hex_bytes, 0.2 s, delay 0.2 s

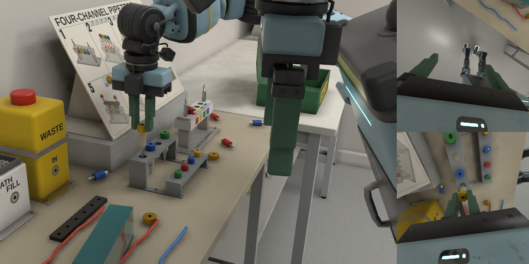R -103 361 916, 0 100 1, 94 0 -35, 21. L 85 177 431, 0 100 0, 10 0 99, 110. Base. Camera 502, 1 38 93, 100 -4 0

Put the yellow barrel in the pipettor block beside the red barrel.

96F80C680800800800FFF800800800800800800000800800800
